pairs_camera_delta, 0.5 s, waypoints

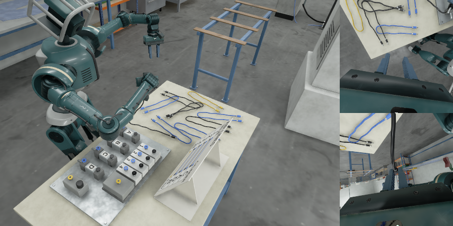R -137 -172 1371, -23 -11 97, -97 12 -21, 11. L -94 -344 1510, 1 86 50, -92 21 -34, 35. Base. Camera 1038, 6 -75 -66

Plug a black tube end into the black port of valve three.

R: position x=-16 y=-11 z=-43 rotation rx=-1.6 ry=-2.1 rz=-2.8 grip=-11 | L: position x=-7 y=+166 z=-73 rotation rx=-7.7 ry=+26.5 rz=+23.3 | base forward=+0 left=+0 turn_left=+0.0
